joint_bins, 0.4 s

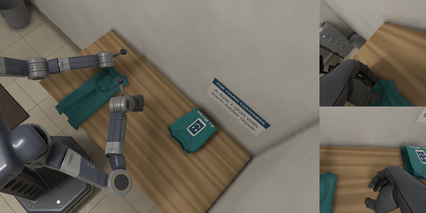R joints 60 66 -95 101 46 -64 83, 519 -199 912, -1 42 -91, 87 -45 -21, 22, tips 15 29 125, 21 65 125, 4 65 125, -13 66 122, -28 68 109. L joints -16 49 -26 43 -10 -97 107, 584 70 818, 0 -12 -99, -26 -96 11, 23, tips 15 -28 124, 21 -66 125, 4 -66 126, -13 -66 121, -27 -68 109. Torso joints 613. Base. Camera 140 -593 2163, 34 21 -92, 70 -71 10

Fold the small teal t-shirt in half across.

128 128 128 128 128 128 128 58 128 128 128 128 128 128 128 128 128 128 128 128 128 128 128 128 128 128 128 128 128 128 43 128 125 128 128 130 128 128 131 128 128 131 128 128 131 128 128 128 128 128
